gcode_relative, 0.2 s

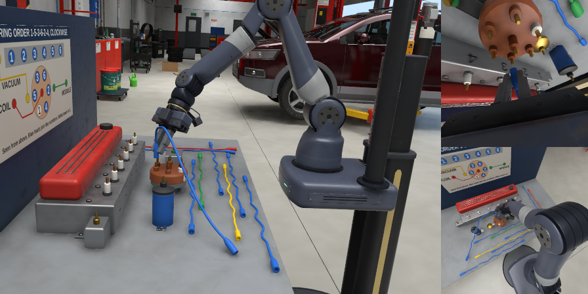R 563 81 955, 37 44 -82, -77 64 0, 14. Base. Camera 456 1227 1293, -6 -96 -27, -100 5 6

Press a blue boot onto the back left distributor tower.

G91 G1 X-0.6 Y0.3 Z-4.9 A0.3 B-0.4 C0.0 S0.0
